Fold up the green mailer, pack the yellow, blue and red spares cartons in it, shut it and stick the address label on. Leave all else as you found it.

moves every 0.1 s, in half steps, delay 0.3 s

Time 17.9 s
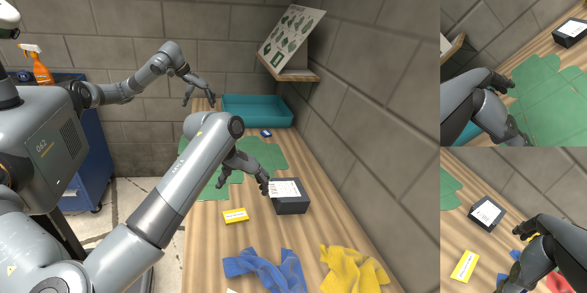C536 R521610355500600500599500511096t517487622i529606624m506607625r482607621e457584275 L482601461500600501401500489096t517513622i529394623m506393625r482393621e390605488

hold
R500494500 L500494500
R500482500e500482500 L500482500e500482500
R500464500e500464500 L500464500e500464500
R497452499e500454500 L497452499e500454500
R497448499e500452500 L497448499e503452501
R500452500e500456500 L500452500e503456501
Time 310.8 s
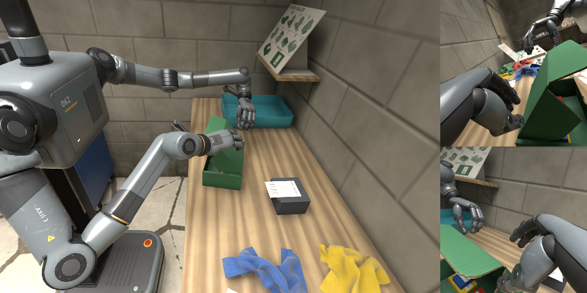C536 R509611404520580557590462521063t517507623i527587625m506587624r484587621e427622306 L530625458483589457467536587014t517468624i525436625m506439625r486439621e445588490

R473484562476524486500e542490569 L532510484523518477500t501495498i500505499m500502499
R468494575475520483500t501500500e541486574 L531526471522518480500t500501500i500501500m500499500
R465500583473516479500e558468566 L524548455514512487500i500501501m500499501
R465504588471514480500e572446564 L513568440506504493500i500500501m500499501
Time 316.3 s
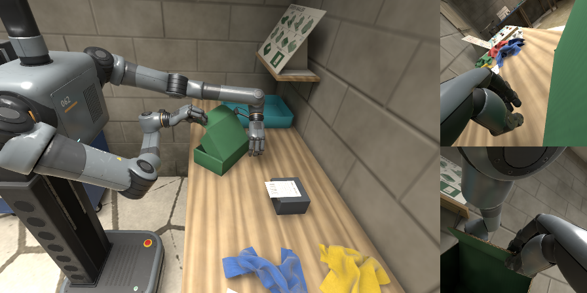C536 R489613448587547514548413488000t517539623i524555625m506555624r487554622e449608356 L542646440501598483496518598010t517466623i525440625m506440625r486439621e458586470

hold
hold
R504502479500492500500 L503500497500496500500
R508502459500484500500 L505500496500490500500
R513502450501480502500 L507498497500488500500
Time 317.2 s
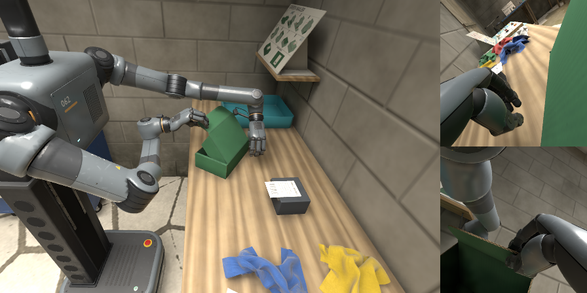C536 R490613440585547525550413494000t517541623i524555624m506555624r487553621e452608344 L544645439502598483489518598010t517466623i525440625m506440625r486439621e457587472

R514500452500480500500e508468420 L504500498500490500500
R514500452500478500500e506464421 L506500499500490500500
R515500454500478500500e504460424 L506498499500488500500
R517502455501480502500e499458428 L503500501500488500500
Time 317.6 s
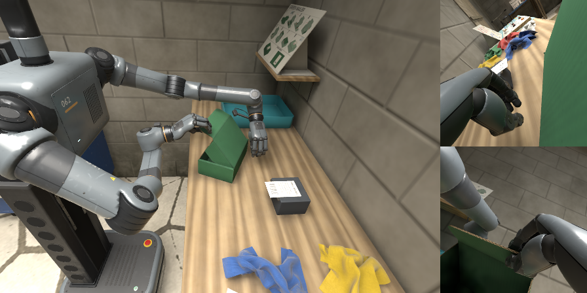C536 R493613431580546537550413502000t517541623i524555624m506555624r487553621e456603327 L545646439503598483481518597010t517466623i525440625m506440625r486439621e455589474

R517502455501480502500e493456431 L499500503500490500500
R517502455500478500500e491452434 L495500502500494500500
R517500455500478500500e489450439 L490500502500496500500
R520500456500480500500e486452445 L487500501
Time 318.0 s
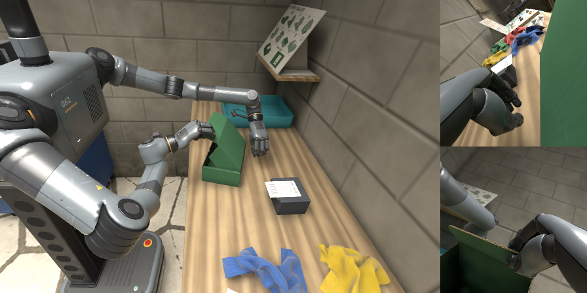C536 R495613422574547549549413508000t517541623i524555624m506555624r487553621e457594310 L546645439504598483474517595010t517466623i525440625m506440625r486439621e453591476

R520500456500478500500e484452450 L487498501500502500500
R520502456500478500500e484452454 L487498501
R519502459500480500500 L487498501500504500500
R513502475501488502500r500495498
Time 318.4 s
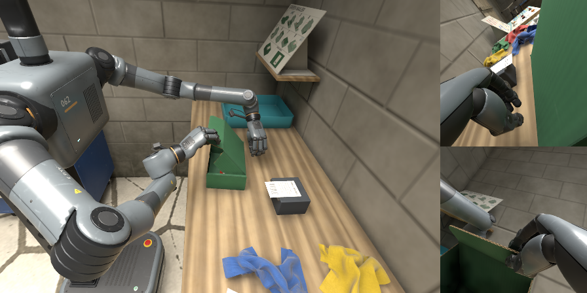C536 R499612412564546561546413517000t517541623i524555624m506554624r487552621e455584296 L544645439505598483471517594010t517466623i525440625m506440625r486439621e450592480

hold
R503502501498498501500
hold
hold
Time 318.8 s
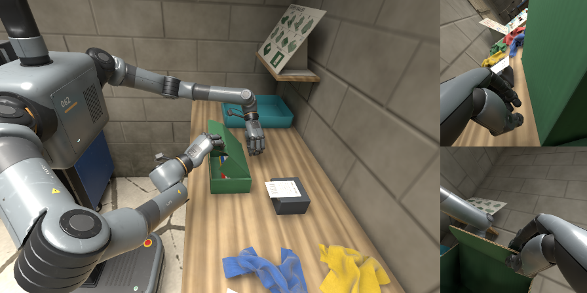C536 R502613405557546568544413522000t517541623i524555624m506554624r487552621e452575289 L542645439505598483473517595010t517466623i525440625m506440625r486439621e449593482

R501502502500502504500t502519492i499488495m500495498r500496498
R501500502501502506500t501507498i500496499m500498500r500499499
R501500502500502509500t500499500i500501500m500501500r500501500
R502500504500502509500t500499500i500501500r500501500
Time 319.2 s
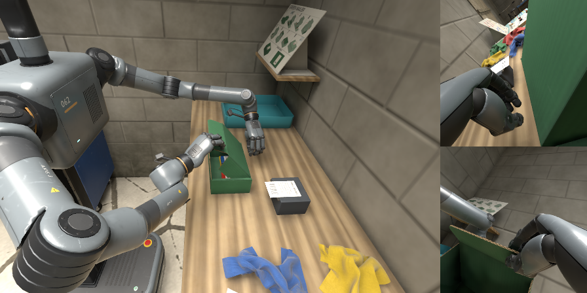C536 R502613405556547568544413523000t517541623i524555624m506554624r487552621e452575288 L542645439505598483473517595010t517466623i525440625m506440625r486439621e449593482

R502500504499502507500t500499500i500502500m500502500r500501500
R498498501499500507500t500499499i500503500m500503500r500502500
R483492486500500504500t500495500i501506500m500506500r499508500
R468486466t500487500i501511500m500511500r499516500
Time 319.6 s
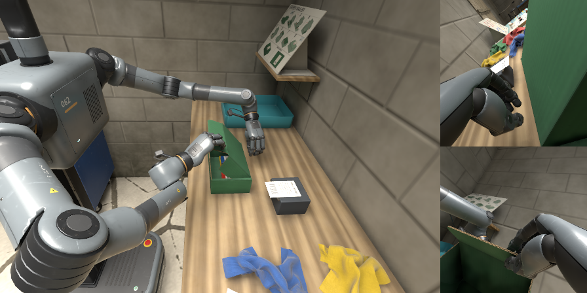C536 R502613405554550567550416522002t517538624i524556625m506556624r487554621e451575288 L542645439505598483473517595010t517466623i525440625m506440625r486439621e449593482

R461484456t500483500i501515500m500515500r499516500e468472462
R461482462500502500500t500482500i502517500m500515500r499516500
R470476487493510499500t500483500i502517500m500517500r499512500
R480474513485520500500t500486500i501513500m500514500r499513500
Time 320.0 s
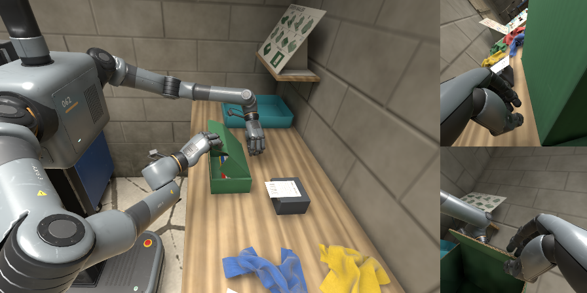C536 R498611400553552567552418523019t517529623i525565625m506565624r486566621e448573284 L542645440504598483473517595010t517466623i525440625m506440625r486439621e449593482

R486472532479528503500r499510500
R490474542477530502500e554518557
R494476546475530502500e565516578
R499476547476530504500
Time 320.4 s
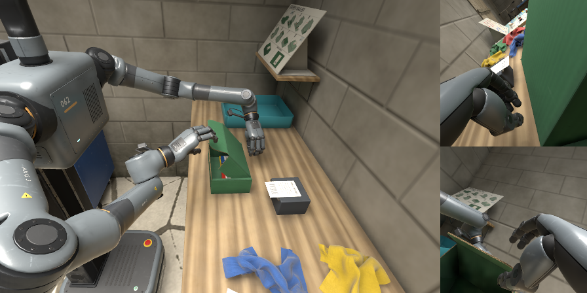C536 R492606399560557557555419523059t517509624i527585625m506585624r484583621e445570281 L542645439505598483473517595010t517466623i525440625m506440625r486439621e449593482

R507472551477526508500
R519468557483520512500
R526468559488514516500e539486583
R531470556492510517500
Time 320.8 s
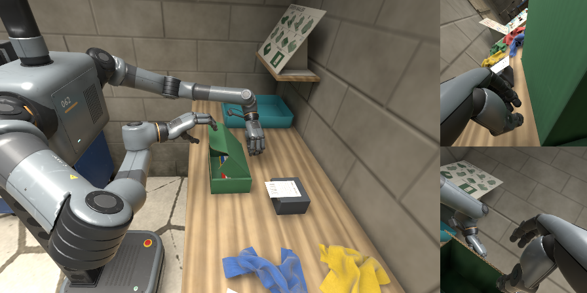C536 R491601408567567532563426524063t517507623i527587625m506587624r484587621e458574296 L542645440505598483473517595010t517466623i525440625m506440625r486439621e449593482

R536482547495506513500
R539498539498504510500
R542506536499502507500
R538510531499500507500e507496525
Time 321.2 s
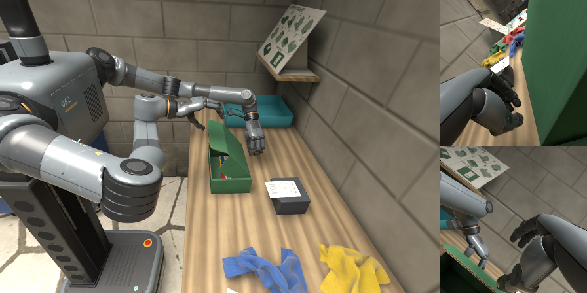C536 R498595420561577519573436524063t517507623i527587625m506587624r484587621e466572314 L542645440505598483473517595010t517466623i525440625m506440625r486439621e449593482

R523508518e504494514
hold
hold
R499500498
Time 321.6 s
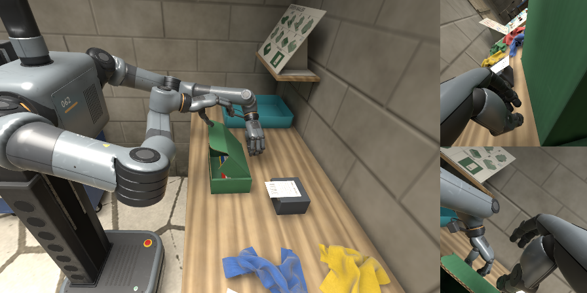C536 R506597427556581517577441524063t517507623i527587625m506587624r484587621e468572322 L542645440504598483473517595010t517466623i525440625m506440625r486439621e449593482

L499502498
R498506501 L498514495
R496510500 L496526491500502500500
R496510500 L491524491
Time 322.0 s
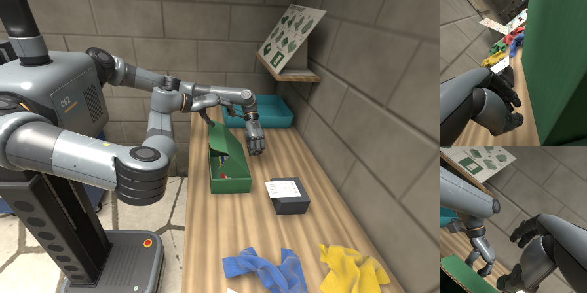C536 R506597427556581517577441524063t517507623i527587625m506587624r484587621e469572322 L542645439505598483473517595010t517466623i525440625m506440625r486439621e449593482

R496510500 L487514490
R494510501 L483506492
R491512500 L482504495
R491520500
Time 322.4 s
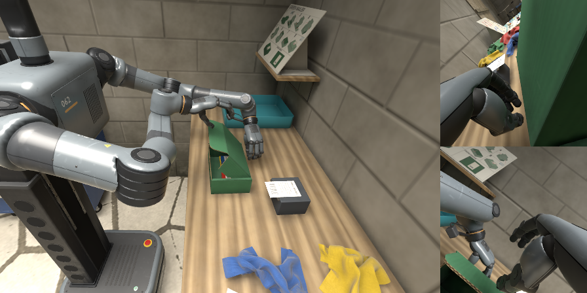C536 R505599427556581517577441524063t517507623i527587625m506587624r484587621e468573322 L540650438504598483474517595010t517466623i525440625m506440625r486439621e449595481

R491530500500498504500 L497500499
R494534501498498510500
R498534501495500513500e500504504
R503534501495500513500e500504504 Lt500500501
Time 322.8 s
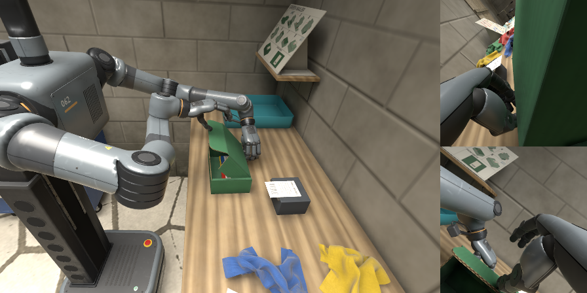C536 R504603427556581517577441524063t517507623i527587625m506587624r484587621e468575322 L538650437505598483474517595010t517466623i525440625m506440625r486439621e446596483

R505534502495500513500e499506503
R509534500494500516500e500506504
R512532501495500518500e500504504
R514532502497500517500e500504504
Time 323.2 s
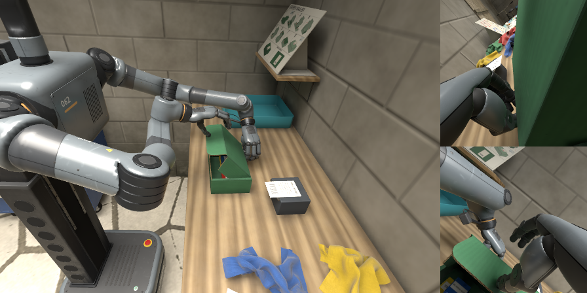C536 R503610427548586515582450526063t517507623i527587625m506587624r484587621e468576323 L538650437504598483474517595011t516467624i525440625m506440625r486439621e446596483

R519532503495500518500 Lt501499500
R521532504495500518500
R523530503494500516500t499503501
R525532502495500513500 Lt501500499
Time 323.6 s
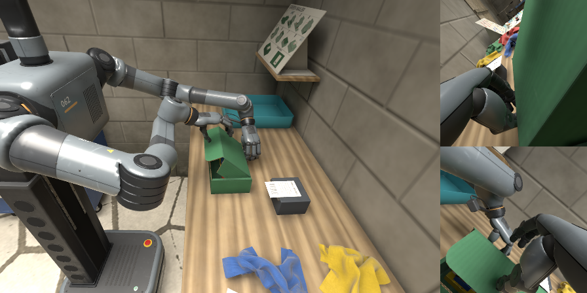C536 R505618428536593512588462528065t517505623i527587625m506587624r484587621e468577324 L538650437504598483474517595011t516467624i525440625m506440625r486439621e446596483

R522532501498500510500t500506501
R511534500499500503500t500508500
R499532498500500496500t500509500
R499522498501500493500t500509500 Li500500499
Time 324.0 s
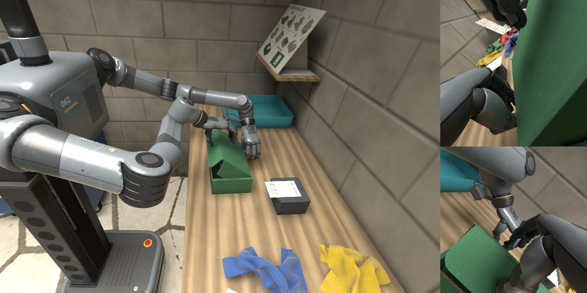C536 R509624428524597508592475529069t516501623i527587625m506587624r484587621e468578326 L538650437504598483474517595010t516466624i525440625m506440625r486439621e446596483

Rt500509500
hold
Rt500508501 Lt502501501
hold
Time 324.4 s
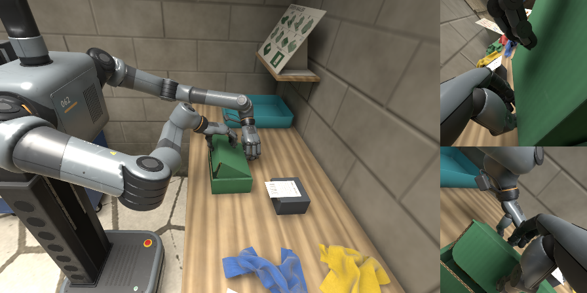C536 R509629428525597508592474529065t516505623i527587625m506587624r484587621e467581327 L538650437504598483474517595009t516466623i525441624m506440625r486439621e446596483

Rt501507501 Li500499501
hold
hold
R504510498502498495500e499498494
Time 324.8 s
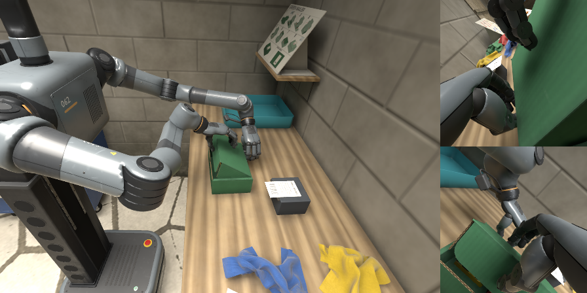C536 R509629428525597508592474529063t516507624i527587625m506587624r484587621e467581327 L538650437504598483474517595010t517467624i525440624m506440625r486439621e446596483

R503518497504498489500
R498520496504498489500
R495520498 Lt502499500
R492520497502500495500t501504499
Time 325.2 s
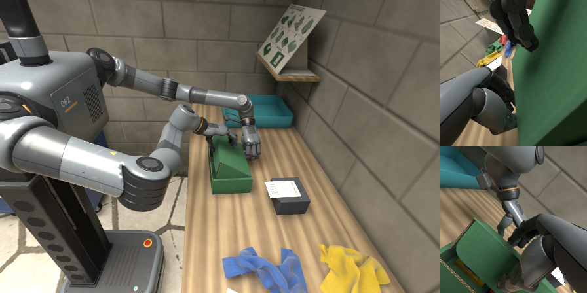C536 R509631428527596509591472530062t517508624i527587625m506587624r484587621e467581326 L538650437504598483474517595011t517467624i525440625m506440625r486439621e446596483

R490518498
R486518498501500493500t500502499
R486518498501500493500t500502500
R491512500502500495500t500502500 Lt501500499
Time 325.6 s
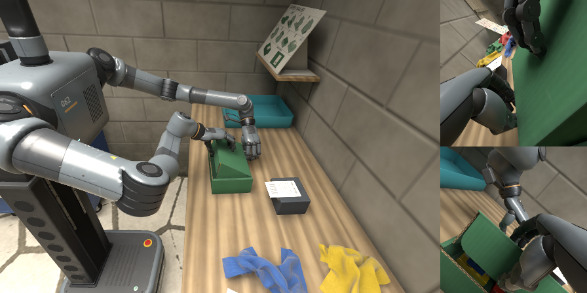C536 R508634427531595511590467530061t517509624i527588624m506587624r484587621e466584325 L538650437504598483474517595010t517467624i525440625m506440625r486439621e446596483

R496506500i500495500
Rt499503500
Ri499494501m500497501
R500504500498500501500t499500500i500497501m500500501r500502500
